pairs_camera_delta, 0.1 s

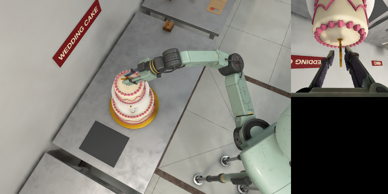R -82 -87 1030, -77 27 58, 6 93 -36, 32. Base. Camera 2097, -4 -36 -93

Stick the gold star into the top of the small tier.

position x=+2 y=-1 z=-2 | base forward=+0 left=+0 turn_left=+0.0
